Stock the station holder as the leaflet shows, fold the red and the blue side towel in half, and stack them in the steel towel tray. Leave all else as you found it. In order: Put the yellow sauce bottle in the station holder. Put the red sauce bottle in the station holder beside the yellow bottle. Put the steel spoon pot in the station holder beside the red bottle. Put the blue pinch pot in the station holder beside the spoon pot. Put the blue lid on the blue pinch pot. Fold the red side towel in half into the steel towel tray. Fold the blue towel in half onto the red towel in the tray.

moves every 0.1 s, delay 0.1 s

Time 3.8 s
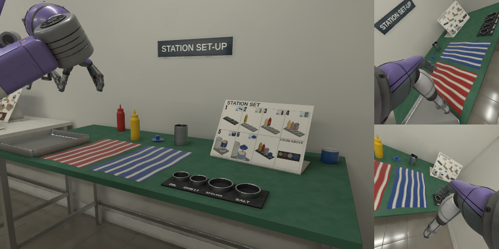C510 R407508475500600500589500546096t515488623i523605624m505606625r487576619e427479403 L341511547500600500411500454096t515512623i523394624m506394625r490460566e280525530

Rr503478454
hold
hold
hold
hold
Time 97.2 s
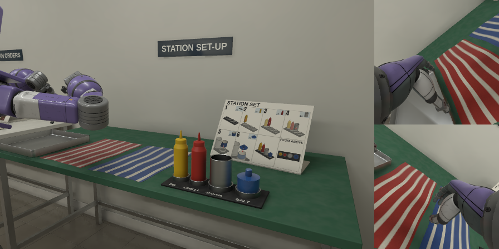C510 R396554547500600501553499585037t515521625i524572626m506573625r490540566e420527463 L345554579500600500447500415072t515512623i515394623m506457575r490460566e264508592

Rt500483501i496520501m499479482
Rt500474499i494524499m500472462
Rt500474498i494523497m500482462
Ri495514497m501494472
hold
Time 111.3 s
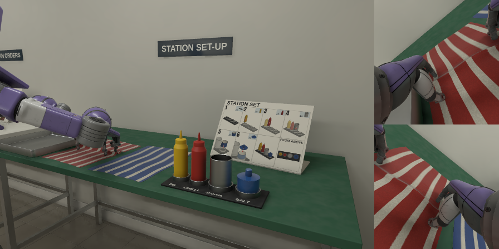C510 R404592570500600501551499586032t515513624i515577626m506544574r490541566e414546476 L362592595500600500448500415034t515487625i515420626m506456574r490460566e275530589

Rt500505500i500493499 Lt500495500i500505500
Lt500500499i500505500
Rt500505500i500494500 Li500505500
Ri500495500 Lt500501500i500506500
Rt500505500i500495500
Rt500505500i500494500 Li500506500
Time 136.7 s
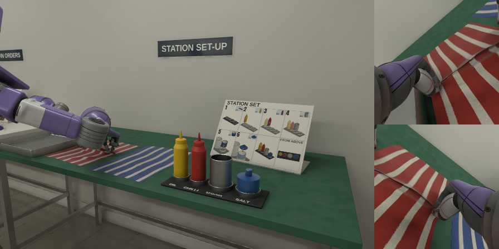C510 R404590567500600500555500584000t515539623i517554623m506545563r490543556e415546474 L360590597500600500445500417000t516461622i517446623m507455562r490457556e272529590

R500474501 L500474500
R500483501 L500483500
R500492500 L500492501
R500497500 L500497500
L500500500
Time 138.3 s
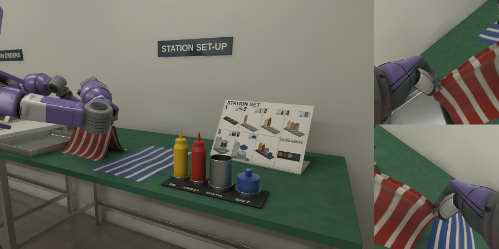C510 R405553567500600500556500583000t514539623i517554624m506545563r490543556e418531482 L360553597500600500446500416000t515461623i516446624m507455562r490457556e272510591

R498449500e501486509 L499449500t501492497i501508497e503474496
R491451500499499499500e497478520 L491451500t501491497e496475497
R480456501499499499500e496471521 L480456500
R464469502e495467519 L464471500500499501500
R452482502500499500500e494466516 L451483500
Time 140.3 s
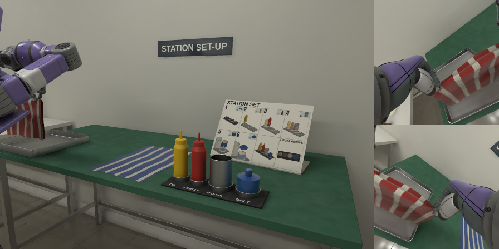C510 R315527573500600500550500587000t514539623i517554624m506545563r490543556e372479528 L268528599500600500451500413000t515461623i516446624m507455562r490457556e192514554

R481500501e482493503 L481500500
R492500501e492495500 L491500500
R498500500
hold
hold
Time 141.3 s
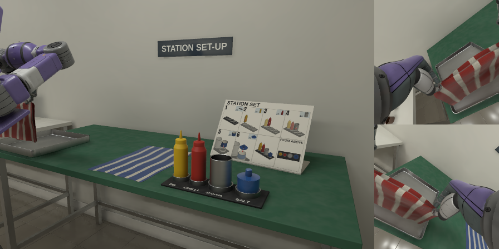C510 R308534573500600500549500587000t514539623i517554624m506545563r490543556e369481531 L262534599500600500452500412000t515461623i516446624m507455562r490457556e188516547

R513534522 L513534522
R515532529e507519506 L516532529
R516531530e506518505 L516531530
R516531529e506519505 L515531529
R515531529e504521506 L515531529
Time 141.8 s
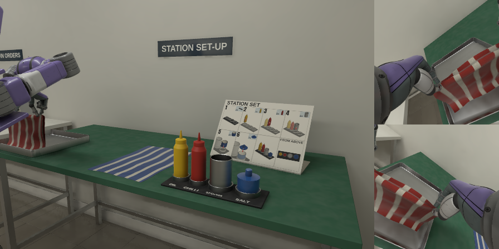C510 R316551585500600500549500587000t514539623i517554624m506545563r490543556e373492534 L269551611500600499452499412000t515461623i516446624m507455562r490457556e193516555

R515531529e501519506 L515531529
R515531530e501522506 L516531530
R516531530e500522506 L516531531
R516531529 L515530530
R516531530e499529505 L515531530
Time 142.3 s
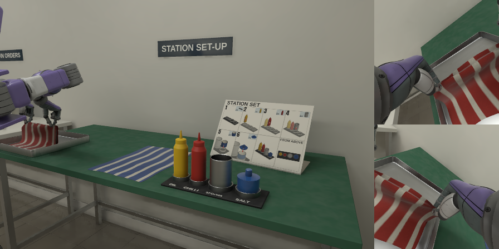C510 R324566600500600500549500587000t515539623i517554624m506545563r490543556e373503536 L278567626500600499452499412000t515461623i516446624m507455562r490457556e202518567

R515531529e499540506 L515532529
R514530529e499545504 L515530529e523507521
R514529528e495544503 L515529529
R513526525e494539501 L513525525
R510523520e492535500 L510523520501500500500
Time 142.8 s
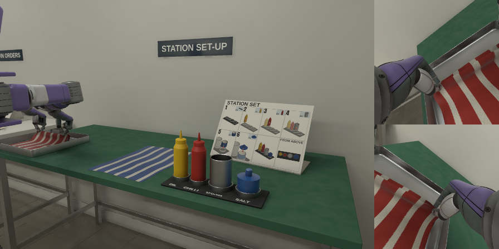C510 R332582615500600500549500587000t514539623i517554624m506545563r490543556e372523538 L286583641500600499452499412000t515461623i516446624m507455562r490457556e214522578

R508517515e493526499 L507516515
R505510510e495515499 L505510510
R502505505 L503505505
R500502501
R500500500 L500500500
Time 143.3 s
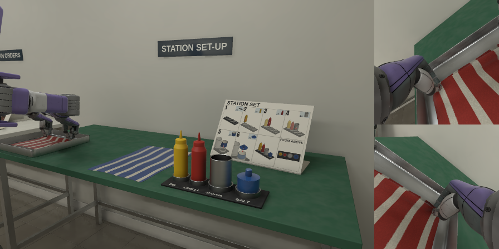C510 R336589620500600500549500587000t514539623i517554624m506545563r490543556e369531538 L289589647500600500452500413000t515461623i516446624m507455562r490457556e219524581

hold
Ri501493498
Rt501503499i500498499m500500502r500500502 Lt501496499i501503499m500500502r500501502
Rt501495501i499506501m500498504r500499505 Lt500505501i499495501m500501507r500501505
Rt501489502i499511502m500499507r500500507 Lt500511501i499489501m500500507r500502509
Rt500488502i498511502r500499506 Lt499512501i498488501m499501508r500502508
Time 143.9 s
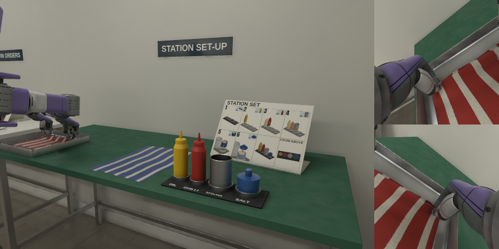C510 R336589620500600501549500587002t515535623i516560625m507543567r490542561e369531538 L289589646500600500452500412002t515466624i516441625m507456568r490459561e219524580

Rt500492501i499507501m500500503r500499505 Lt499507501i499493501
Rt500497500m500500502r500498503 Lm500501504
Rm500500502 Lm500500502
Rm500500502
Rm500500502
Rm500500502
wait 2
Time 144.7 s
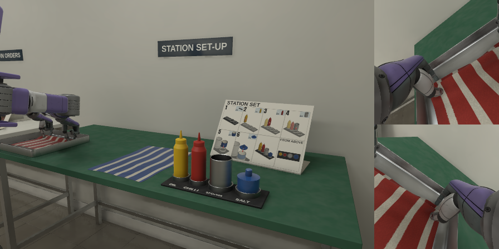C510 R336589620500600501549500587013t515527624i515567626m507544574r490540566e369531538 L289589647500600500452500412013t515473625i515434626m506456574r490460566e219524580

R500495500 L500495500
R500488500 L500488500
R501476500 L500477500
R503468497499500500500t500497500i500502500 L503468498t501502500i500499500
R512467489t500492500i500508500 L511466489t501507500i500493500
R523471479t500487500i500513500 L521468479499501500500t500513500i500488500
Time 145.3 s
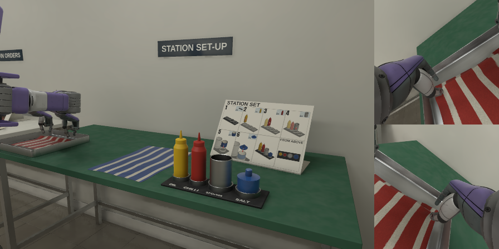C510 R336579619500600500549500587015t515526624i515568626m507544574r490540566e373525537 L290579646500600500452500412014t515474625i515433626m506456574r490460566e217521580

R534480470t500484500i500516500e544487480 L530477469t500516500i500484500
R539487465e547489475 L536484463500501500500t500512500i500488500
R542491462499501500500 L539488460500501500500e512494508
R541493462 L538489461e516494510
R541492462 L538489461500501500500e522494512
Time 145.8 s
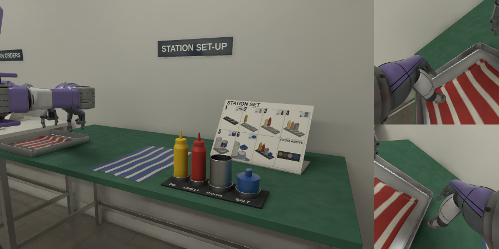C510 R354570602500600500549500587041t515509624i515585626m507544574r490540566e396521523 L306569628500600500450500413040t515491625i515415626m506456574r490460566e222518583

R542492462500501500500 L539490459
R542491463 L538489460500501500500
R542492463499501500500 L539488460499501500500
R541492463e528495453 L538488461499501500500e537493514
R541492462e526493450 L539489461e541491512
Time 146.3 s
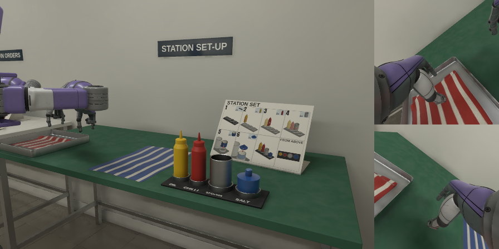C510 R375566582500600500550500586041t515508624i515585626m507544574r490540566e413519500 L325563607501600500449500414041t515491625i515415626m506456574r490460566e238516589

R541492462e522494448 L538489461500501500500e544491510
R541493462499501500500e518496447 L538489460500502500500e547492508
R541492463e514496446 L538489460e549491505
R542491463e510496444 L537490461
R542490462500501500500 L534489465500501500500
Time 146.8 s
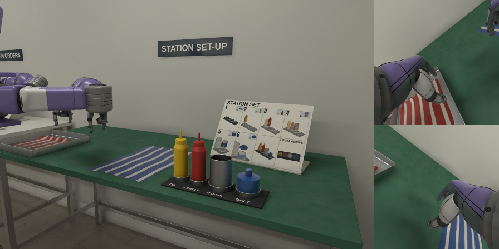C510 R395561562500600500551500586041t515508624i515585626m507544574r490540566e421517472 L344557586501600500448500415041t515491625i515415626m506456574r490460566e262511592

R541492463 L528491472
R541493463 L520494480
R541491463 L512497487
R542491462500501500500 L506499494
R541491463
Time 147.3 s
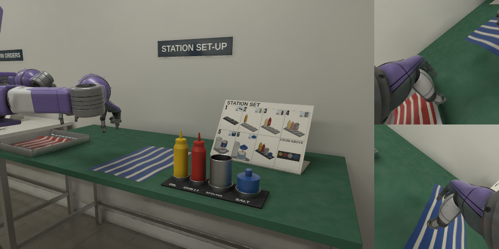C510 R416557542500600500552500585041t515508624i515585626m507544574r490540566e418516445 L354554574501600500447501415041t515491625i515415626m506456574r490460566e275509590

R537493467
R529494473 L499500500
R521496481
R513498488
R506499495
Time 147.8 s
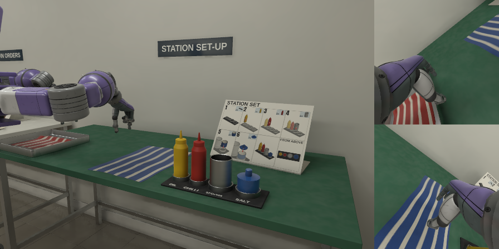C510 R431554527500600500553500585041t515508624i515585626m507544574r490540566e413515432 L355554574501600500447500415041t515491625i515415626m506456574r490460566e275509590

hold
hold
hold
B500499500
B500494500
R501500500 B500487500
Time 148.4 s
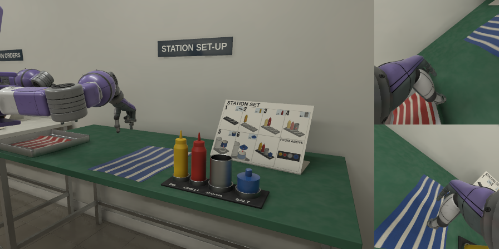C510 R432553526500600500553500585041t515508624i515585626m507544574r490540566e414515431 L355554574501600500447500415041t515491625i515415626m506456574r490460566e276509590

B500481500
B500475500
B500470500
B500466500
B500465500
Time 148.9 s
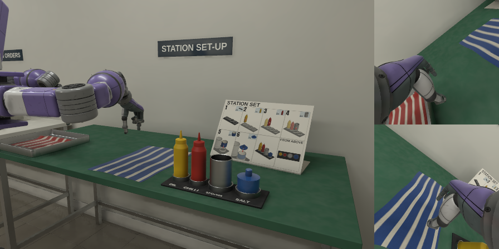C510 R444553520500600500553500585041t515508624i515585626m507544574r490540566e425515424 L367554567501600500447500415041t515491625i515415626m506456574r490460566e287509583

B501464500
B501464500
B500465500
B500469500
B500472500
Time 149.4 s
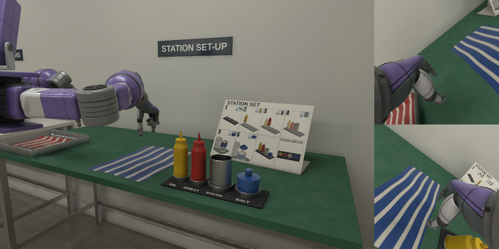C510 R460554511500600500553500585041t515508624i515585626m507544574r490540566e441515416 L383554558501600500447500415041t515491625i515415626m506456574r490460566e303509574

B500478500
B500484500
B500491500
hold
L499500501
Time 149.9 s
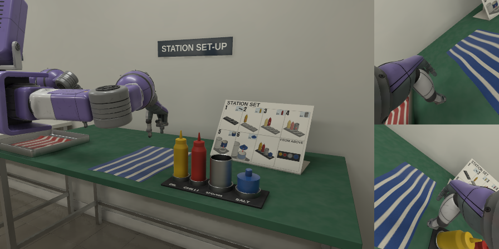C510 R466554507500600500553500585041t515508624i515585626m507544574r490540566e447515412 L389554554500600500447500415041t515491625i515415626m506456574r490460566e309509571

hold
hold
hold
L504500498
L509500495
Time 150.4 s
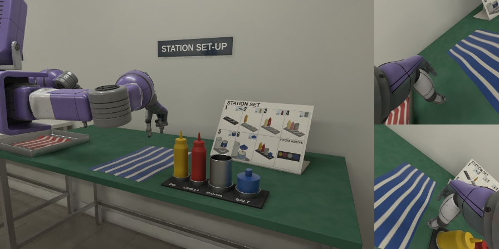C510 R466554507500600500553500585041t515508624i515585626m507544574r490540566e447515412 L389554554501600500447500415041t515491625i515415626m506456574r490460566e309509571

L519500490
L528500486
L537500481
L541500478500499500500e545496483
L539500480
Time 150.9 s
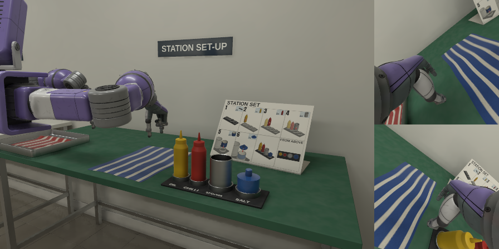C510 R466554507500600500553500585041t515508624i515585626m507544574r490540566e447515412 L404554546500600500447500415041t515491625i515415626m506456574r490460566e326509565

L533500483
L522500488500500500500
L512500493
L506500497
L503500499
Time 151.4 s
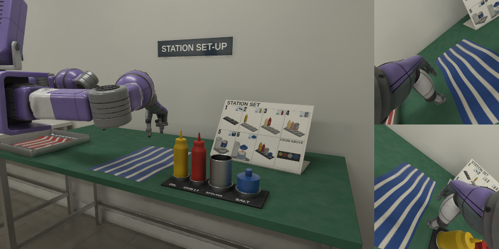C510 R466554507500600500553500585041t515508624i515585626m507544574r490540566e447515412 L414554540500600500448500415041t515491625i515415626m506456574r490460566e337509559

hold
hold
R501504503 L501504502
R502509506 L504509505
R505517512 L508517510
R507524517 L512524514
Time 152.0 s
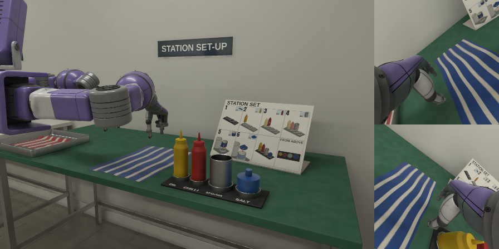C510 R467556509500600500553500585041t515508624i515585626m507544574r490540566e448516414 L416556541500600500448500415041t515491625i515415626m506456574r490460566e337511559

R509533524 L515533519e505516498
R511539528500499500500 L518538522e505518497
R512541530 L519540523
R512540529 L519540523e507532493
R510542526 L516542521e509535491
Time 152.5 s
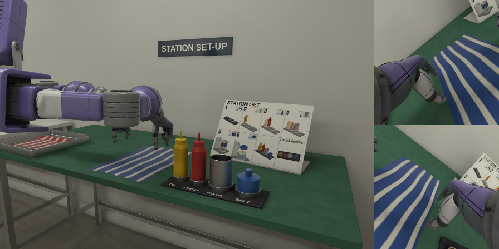C510 R472574522500600499552501586041t515508624i515586626m507544574r490540566e453520428 L424574551499600500448500415041t515491625i515415626m506456574r490460566e341522556

R508539520 L513539516e506532491
R505532511 L507532509e503528492
R502524503 L503525502
R500516500 L500517500
R500511500 L500511500
